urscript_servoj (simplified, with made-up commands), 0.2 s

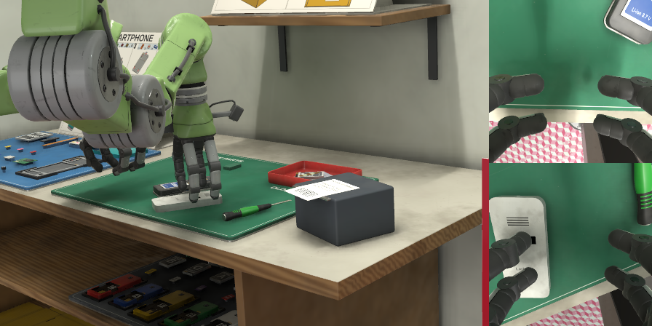R joints -32 -19 72 55 127 138 -83, 426 15 872, 0 0 -100, -47 -88 0, 64, tips 18 -40 146, 18 40 146, -18 40 146, -18 -40 147. L joints 3 -45 86 67 129 136 -144, 402 217 877, 1 0 -100, 0 -100 0, 40, tips 18 28 131, 18 -28 131, -18 -27 130, -18 28 130. Torso joints 708. Base. Camera -476 -1014 1245, 68 69 -24, 70 -71 -7
right: servoj([-0.5513, -0.3260, 1.2598, 0.9519, 2.2253, 2.4060, -1.4452])
right: rq_move(125)
right: set_thumb([0.018, -0.040, 0.146])
right: set_index([0.018, 0.040, 0.146])
right: set_middle([-0.018, 0.040, 0.146])
right: set_ring([-0.018, -0.040, 0.147])
left: servoj([0.0603, -0.7936, 1.5069, 1.1618, 2.2519, 2.3739, -2.5213])
left: rq_move(175)
left: set_thumb([0.018, 0.028, 0.131])
left: set_index([0.018, -0.028, 0.131])
left: set_middle([-0.018, -0.027, 0.130])
left: set_ring([-0.018, 0.028, 0.130])
set_torso([0.708])
set_base([0.000, 0.000, 0.0000])

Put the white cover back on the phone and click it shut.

right: servoj([-0.5975, -0.1625, 1.1686, 0.8660, 2.2448, 2.3797, -1.3585])
right: rq_move(124)
right: set_ring([-0.018, -0.040, 0.146])
left: servoj([0.0998, -0.8551, 1.5252, 1.2099, 2.2307, 2.4006, -2.4998])
left: rq_move(174)
left: set_thumb([0.018, 0.027, 0.131])
left: set_middle([-0.018, -0.028, 0.130])
set_base([0.000, 0.000, 0.0001])
